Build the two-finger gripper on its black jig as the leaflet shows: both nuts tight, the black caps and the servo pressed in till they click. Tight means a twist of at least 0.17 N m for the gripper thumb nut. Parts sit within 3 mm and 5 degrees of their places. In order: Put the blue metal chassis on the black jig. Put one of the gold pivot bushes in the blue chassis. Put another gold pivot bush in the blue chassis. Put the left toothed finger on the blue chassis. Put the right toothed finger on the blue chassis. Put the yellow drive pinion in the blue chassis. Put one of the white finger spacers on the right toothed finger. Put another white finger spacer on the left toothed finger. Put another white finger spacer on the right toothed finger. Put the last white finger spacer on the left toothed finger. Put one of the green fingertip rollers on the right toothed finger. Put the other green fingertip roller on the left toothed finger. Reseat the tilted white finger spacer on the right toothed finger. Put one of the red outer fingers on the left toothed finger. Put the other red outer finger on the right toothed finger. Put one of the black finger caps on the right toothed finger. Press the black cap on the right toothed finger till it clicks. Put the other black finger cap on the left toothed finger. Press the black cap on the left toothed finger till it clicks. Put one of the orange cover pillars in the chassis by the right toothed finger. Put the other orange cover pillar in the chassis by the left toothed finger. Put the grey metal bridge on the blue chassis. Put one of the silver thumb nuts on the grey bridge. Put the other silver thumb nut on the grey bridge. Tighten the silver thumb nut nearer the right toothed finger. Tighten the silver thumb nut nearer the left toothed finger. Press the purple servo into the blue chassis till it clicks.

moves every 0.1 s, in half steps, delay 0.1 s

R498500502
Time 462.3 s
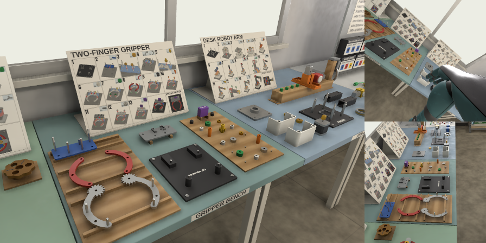C528 R626553391499600500451500587093t515490622i521603619m504605623r487605619l472601598e634510348

R498502502
Re500500500
Re500496498
Re500494498
Re500496498
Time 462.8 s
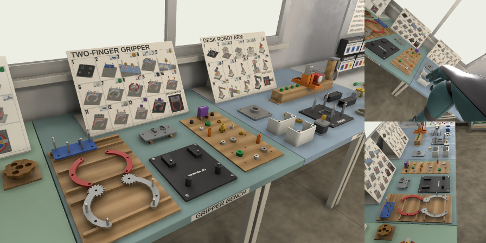C528 R626554391499600500451500587093t515490622i521603619m504605623r487605619l472601598e634510347

R498500502e500496498
Re498498500
hold
hold
